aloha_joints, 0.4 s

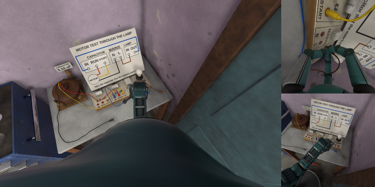R joints -6 9 96 5 -94 -7, 559 84 80, 75 23 -62, 61 11 78, 0, tips 0 -1 146, 9 5 150, -10 6 150. Torso joints 741. Camera 95 5 818, 49 4 -87, 8 -100 0
[-0.112, 0.162, 1.669, 0.082, -1.636, -0.119, 0.00, 0.000, -0.001, 0.146, 0.009, 0.005, 0.150, -0.010, 0.006, 0.150, 0.741]

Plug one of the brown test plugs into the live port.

[-0.110, 0.164, 1.658, 0.090, -1.634, -0.110, 0.06, 0.000, 0.007, 0.140, -0.014, -0.008, 0.133, 0.013, -0.007, 0.133, 0.741]
